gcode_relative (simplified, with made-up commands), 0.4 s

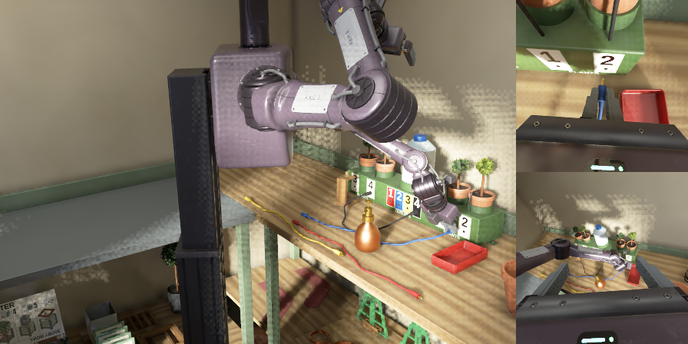R 364 -26 622, 43 75 -50, 83 -55 -11, 110. L 648 206 60, 52 29 -80, 48 -88 -1, 12. Base. Camera 49 -1255 758, 0 95 -32, 100 -1 -4

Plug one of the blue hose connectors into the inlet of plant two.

T1 G91 G1 X-0.4 Y-0.3 Z0.1
T2 G91 G1 X13.9 Y1.3 Z-9.4 A-0.1 B-0.3 C1.0 S0.3
